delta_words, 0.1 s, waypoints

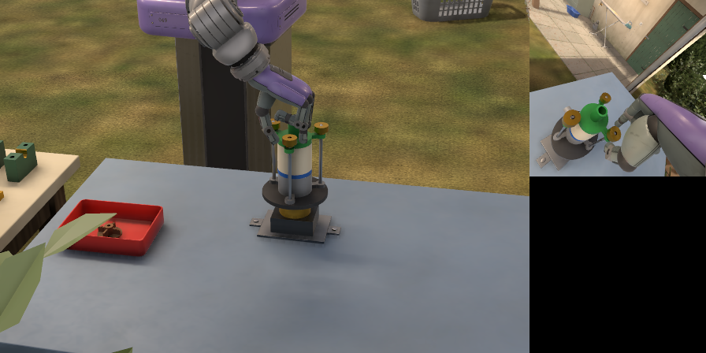R 30 558 1188, -1 100 -1, 100 1 7, 13, tips 16 25 121, 15 71 123, 7 33 76, -8 30 71, -17 31 62. Base. Camera 1561, -1 47 88, 100 2 0

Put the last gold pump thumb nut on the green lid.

R near 1 tipaway 1 ccw 30 close 6t499504500i500492499m499503511r499502507l499502509 B500500500
